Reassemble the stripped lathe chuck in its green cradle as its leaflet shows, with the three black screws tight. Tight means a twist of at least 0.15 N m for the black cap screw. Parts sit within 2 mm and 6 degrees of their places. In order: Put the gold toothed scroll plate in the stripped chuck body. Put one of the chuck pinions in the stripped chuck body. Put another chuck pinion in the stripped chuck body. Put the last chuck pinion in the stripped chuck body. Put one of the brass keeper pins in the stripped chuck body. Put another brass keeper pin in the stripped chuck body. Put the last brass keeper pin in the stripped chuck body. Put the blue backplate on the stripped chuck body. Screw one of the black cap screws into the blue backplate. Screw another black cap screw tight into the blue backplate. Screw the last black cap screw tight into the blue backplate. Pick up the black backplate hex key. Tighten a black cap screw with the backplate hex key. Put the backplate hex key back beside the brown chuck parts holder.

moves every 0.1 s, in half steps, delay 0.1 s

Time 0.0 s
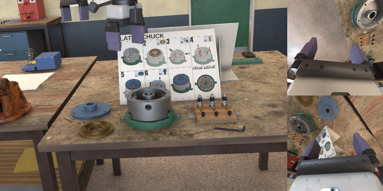C520 R431538572501600491423506563094e484490638 L484547475496600501558501581094e551482430

hold
B500500502
B500499509
B500497518
B500495527
B500494536
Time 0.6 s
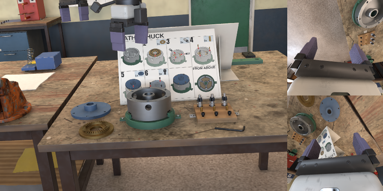C520 R431538567501600491420506560094e482490636 L488547472496600501555501584094e556482430

B500493544
B499492551
B499490558
B499489563
B497488568
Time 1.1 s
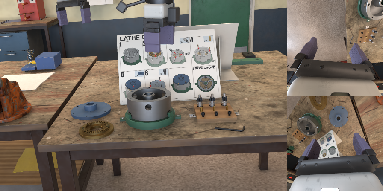C520 R436538544503600492410506544094e473490623 L510547462496600500538501592094e582482432

B497488573
B496487577
B495487578
B494487580
B493487580
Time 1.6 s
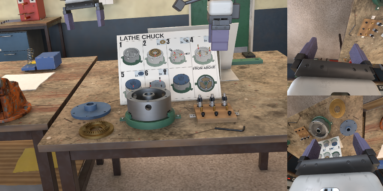C520 R453538513505600493401506516094e466489599 L547547455496600499510501600094e624482447

B493487579
B492488578
B492490575
B492491571
B492492566
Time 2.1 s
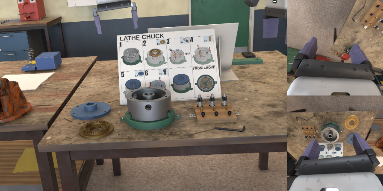C520 R481538487507600495401506486094e468490573 L588547460497600498480501598094e664482476

B492493560
B493495555
B494496548
B495496540
B496497532
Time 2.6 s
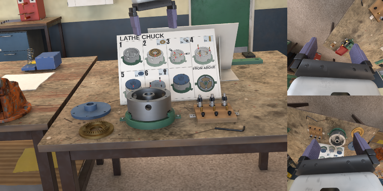C520 R507538474508600496406506465094e476490554 L617547471497600497460501591094e689482503

B497498523
B498499514
hold
hold
hold
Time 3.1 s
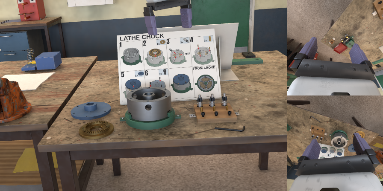C520 R515538472508600497409506460094e480490549 L625547475497600497454501589094e696482514

R500504500 L500504500
R500512500e500512500 L500512500e500512500
R500526500e500526500 L500524500e500526500
R500538500e500538500 L501538502e500536500
R501546502e503544500 L501548502e498544501
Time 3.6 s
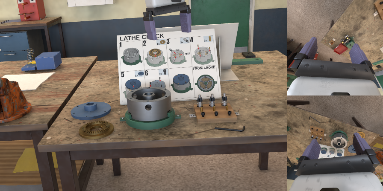C520 R514542471508600497409506460094e480492549 L625551475497600497454501589094e696485514

R500548500e503542500 L500550500e498546501
R500544500e500540500 L498544501e498542501
R500540500e500538500 L499538498e500540500
R500536500e500538500 L500534500e500536500
R500536500e500538500 L500536500e500536500
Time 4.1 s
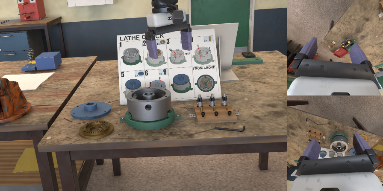C520 R514555472508600497409506460094e480504549 L625564475497600497454501589094e696497514

R500534500e499536498 L500536500e500536500
R500536500e499536498 L500536500e500538500
R499540498e500538500 L500540500e500540500
R500540500e500540500 L500538500e500538500
R501538502e500540500 L500538500e500538500
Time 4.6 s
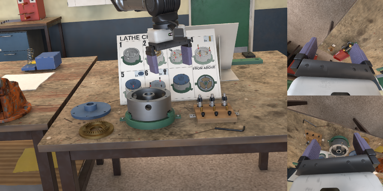C520 R514565471508600497409506460094e480514549 L625574475497600497454501589094e696507514

R500538500e500540500 L500538500e500538500
R500536500e500538500 L500536500e500538500
R500526500e497534500 L500528500e502532499
R500514500e496520498 L500514500e503518497
R499504498e499506498
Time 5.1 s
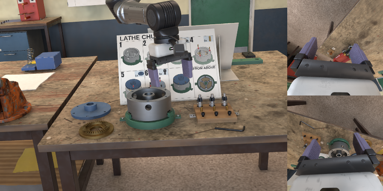C520 R514574472508600497409506460094e480525549 L625583475497600497454501589094e696517514

hold
hold
hold
hold
L498502501
L493504504501502502500
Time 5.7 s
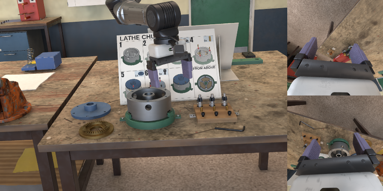C520 R514574471508600497409506460094e480526549 L625583475497600497454501589094e696518514

L482508510504508505500e493508495
L473514518505512509500e493508495
L462518524507516512500e490514495
L452522533510522515500e485520492
L441524539510526518500e481520487
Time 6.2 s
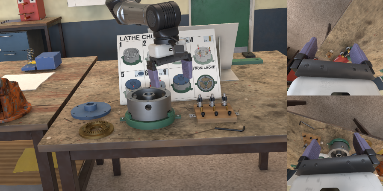C520 R514574471508600497409506460094e480526549 L619586478491600502462495592094e694521513

L434524545510528521500e477522485
L425522550511532525500e473526483
L420520557512536527500e468526480
L415516564510540528500e464524476
L415512569509540529500e460520471
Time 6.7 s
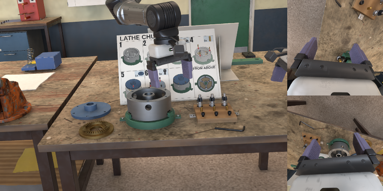C520 R514574471508600497409506460094e480526549 L600592492474595517493481598094e687527509

L417508572509540529500e456518469
L421504574509542529500e453516466
L428502573507542530500e450512466
L436500573506540529500e449506464
L444496570505540527500e448500463
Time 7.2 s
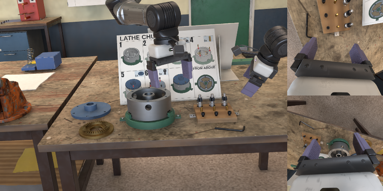C520 R514574471508600497409506460094e480526549 L578595512460583538538477590094e675532500

L455496567502538524500e448496463
L465498561502534521500e452492465
L474500553501532520500e453488466
L483500545500530518500e455484468
L491502539499528514500e459480469
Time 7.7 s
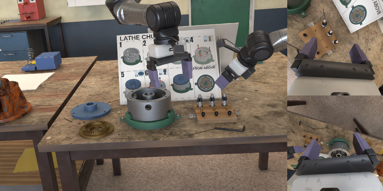C520 R514574472508600497409506460094e480526549 L566594530458573554570488570094e660531490

L496502532499524511500e461480473
L499502524498520510500e468480477
L501504517498516507500e473482481
L503504513498512507500e477484485
L502502509498508504500e484488490
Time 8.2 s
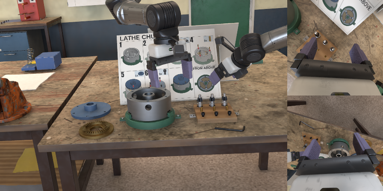C520 R514574471508600497409506460094e480526549 L565595538463570562584497554094e650526483

L502502506498506501500e491492492
L503502503e493496495
L501500502500502500500
hold
hold
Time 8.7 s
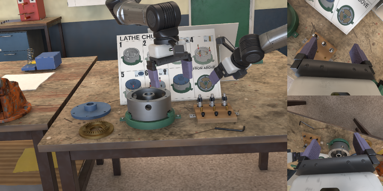C520 R514574471508600497409506460094e480526549 L566595539465570563587500549094e648524481

hold
hold
R491506502499500498500
R473518505496502498500
R450534508492506496500e465512527
R429546515489508493500e451514541
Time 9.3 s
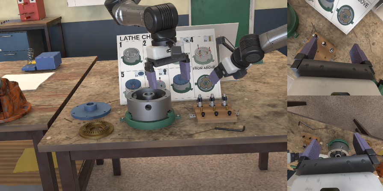C520 R512576472509599495408506460094e478527550 L566595539465570563587500549094e648524481

R413556524486508493500e441520555
R399562533485508494500e435520568
R390564543482510494500e429518578
R383564554481512495500e429514589
R383560562480512498500e432510594
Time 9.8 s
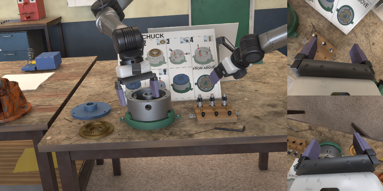C520 R487591479514597481406507467094e462532566 L566595539465570563587500549094e648524481

R388554568482510500500e440506593
R399542569484510500500e448502588
R410534568484508500500e458498580
R427526559487508500500e467494567
R445518546491506502500e477494551
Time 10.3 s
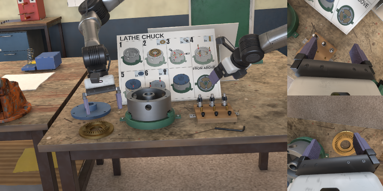C520 R458605498511592464403502476094e446533591 L566595539465570563587500549094e648524481

R466512531494504502500e486496533
R485504513
hold
hold
R500500500
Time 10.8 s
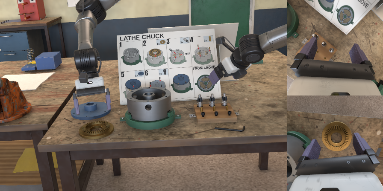C520 R449608505509591459402500479094e443532599 L566595539465570563587500549094e648524481

hold
R500500500500500500460 L500500500500500500460
R500500500500500500460 L500500500500500500460
R500500500500500500460 L500500500500500500460
hold
R500500500500500500460
R502500499500500500460 L500500500500500500460
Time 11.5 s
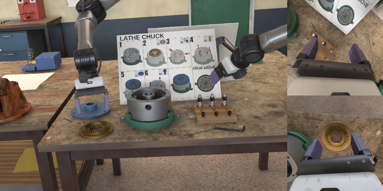C520 R449608505509591459402500479079e443532599 L566595539465570563587500549085e648524481

R502500499500500500460 L500500500500500500460
R500500500500500500467
hold
hold
hold
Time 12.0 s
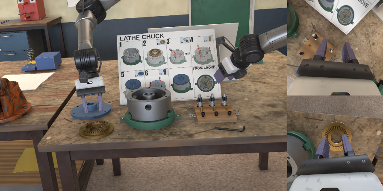C520 R449608505509591459402500479034e443532599 L566595539465570563587500549040e648524481

hold
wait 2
R500512500
R502526499
R503534500
R503534500
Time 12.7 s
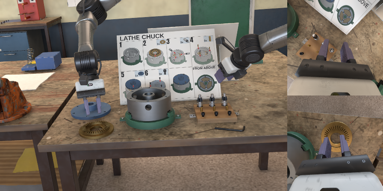C520 R449610505509591459402500479028e444533598 L566595539465570563587500549036e648524481

R500534500
R502532499498500501540
R502532499498500501540
R500528500500498500540
R500516500500500500540
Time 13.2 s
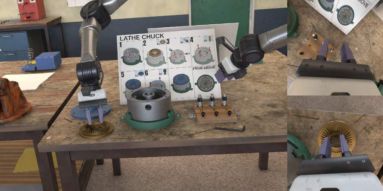C520 R450620505509591458402500479028e448538596 L566595539465570563587500549036e648524481

R500504500500500500540
R500500500500500500537
hold
hold
hold
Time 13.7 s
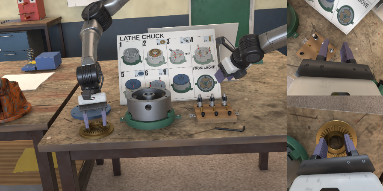C520 R450622505509591459402500478049e448539595 L566595539465570563587500549036e648524481

hold
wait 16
R499486498500498500500 L499512498
R499472498500496500500 L500526497
R497454497500492500500 L499532498
R496440498501488502500 L497532497
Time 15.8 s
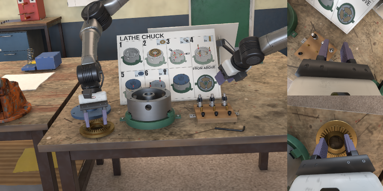C520 R450620505510591459403500477048e448538595 L566598539465570563587499549036e647525482

R499422498501480502500 L499534498
R502408499501472502500 L499534498500500500464
R504402502503468500500 L499532498
R510406505503468500500 L499526496
R526422509501468502500 L500516497
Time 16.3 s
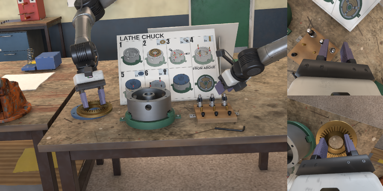C520 R451600506517592464410500457048e441528598 L566607539465569563587500549036e646531484

R545440517500466500500
R563462525500466500500 L500500500
R577476532500466500500
R588488536500466497500
R592496538500468497500
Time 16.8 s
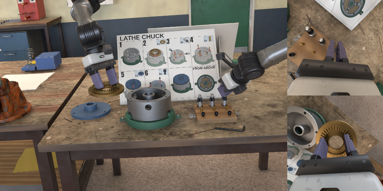C520 R465587512527592472428500431048e437522602 L566609539465569563587500549009e645532485

R596500539499468498500e502504499
R593504539499466498500e503506495
R585514536497468497500e509514492
R574524532499470496500
R553526523499476496500
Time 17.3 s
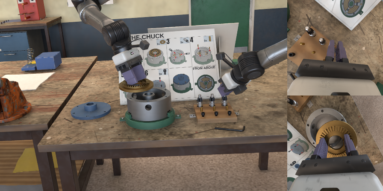C520 R490589522536591481453500412049e438525601 L566609539465570563587500549009e645532485

R532520513499484498500
R512508505
hold
hold
hold
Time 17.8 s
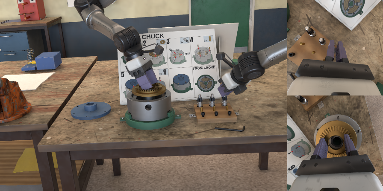C520 R499594526539591485464500407049e441529599 L566609539465570563587500549009e645532485

hold
hold
R499496498
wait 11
R496496498
R493500498
R496504498
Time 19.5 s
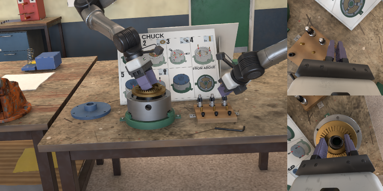C520 R499595525539591485464500407049e441529599 L566609539465570563587500549009e645532485

R497506500
R497506500
R497506500
R499506498
R499506498
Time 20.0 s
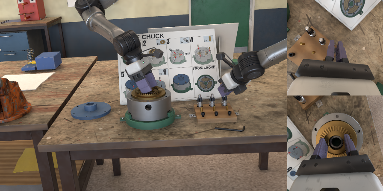C520 R499598525539591485464500407049e442530599 L566609539465570563587500549009e645532485

R497508500
R497506500
R497506500
R497506500
R497504500
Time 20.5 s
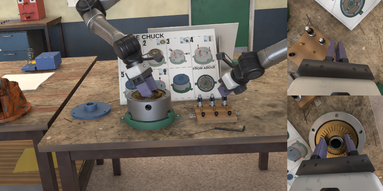C520 R499601525539591485464500407049e442531599 L566609539465570563587500549009e645532485

R497504500
R497506500
R497506500
R497506500
R497506500
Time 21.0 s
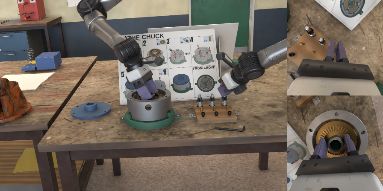C520 R499604525539591485464500407050e443533599 L566609539465570563587500549009e645532485

R497506500
R497504500
R497506500
R497506500
R497506500
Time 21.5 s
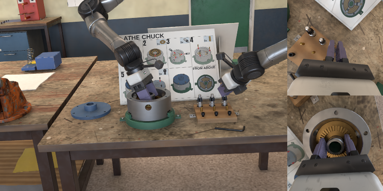C520 R499608525539591485464500407050e444534599 L566609539465570563587500549009e645532485

R497504500
R497504500
R497506500
R497506500500500500500
hold
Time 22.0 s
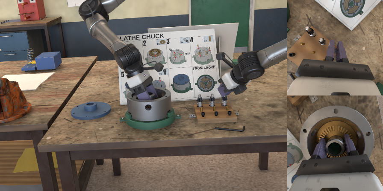C520 R498610525540590485465500406049e445536599 L566609539465570563587500549009e645532485

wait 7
R500502500501500502496
hold
hold
hold
R500502500
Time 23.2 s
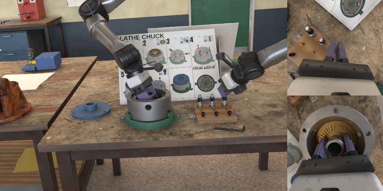C520 R498610525540590485465500406045e445536599 L566609539465570563587500549009e645532485

hold
R500492500 L500492500
R500470500 L500478500
R500448500 L499468498
R499430498 L499464498
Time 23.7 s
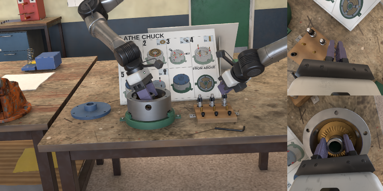C520 R498605525540590485465500406045e444534599 L566606539465570563587500549009e646531484

R498420491495508491500 L497462497501498502500
R498414473482524476500 L492460494503496503500e505478490
R501422452472536461500 L478454487505490503500
R506446432467542449500e503520531 L461442473510482505500
R512470427466540447500e517536517 L449428462515476508500
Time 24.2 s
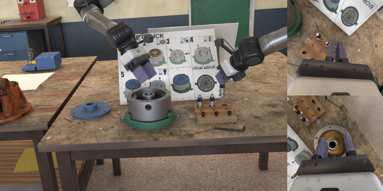C520 R498584517553576463446496416045e440529605 L562595536460567562584500554009e648525482

R514492436474532459500 L439422452517472511500
R509504455484522474500 L429426447517472511500
R505506481493510488500 L420438442520472512500
L413452437522470513500
L409468433523472512500
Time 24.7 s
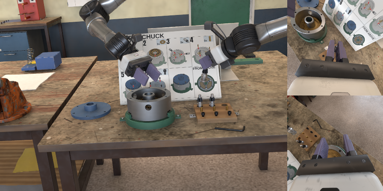C520 R501582505560553440429500429045e444537607 L543576522438551559567496574009e648522481

L408478431523474512500
L407484430522474513500
L409486430520474512500
L417488436519476510500
L431490446518480509500
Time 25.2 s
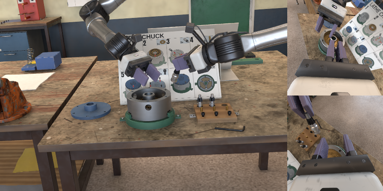C520 R501583506560553440429499429045e444538607 L518570503420532551549485586009e636534484

L451494463514486507500
R500500500 L471496478507490505500
L487500490
hold
hold
